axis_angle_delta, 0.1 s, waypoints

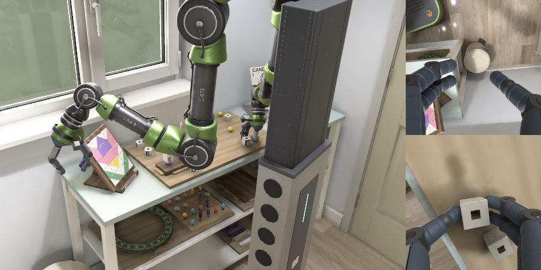R 347 -470 52, 31 11 -95, 83 -51 21, 26, tips 0 -22 144, 12 22 146, -12 22 146. L 386 450 338, 0 1 -100, 39 92 1, 43, tips 0 31 145, 12 -30 146, -12 -30 146. Base. Camera -581 1053 1075, 54 -68 -49, -78 -63 3

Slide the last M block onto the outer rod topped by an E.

right position: 0.5 1.0 2.5; rotation: -0.38 0.08 0.92 13.0; gripper: 1.2; thumb: 0.0 1.9 -0.8; index: 0.0 -1.6 -0.6; middle: 0.0 -1.6 -0.6
left position: 0.0 0.0 0.0; rotation: -0.99 -0.11 0.00 0.1; gripper: 4.3; thumb: 0.0 0.0 0.1; index: 0.0 0.1 0.0; middle: 0.0 0.1 0.0
base: 0.0 0.0 0.0
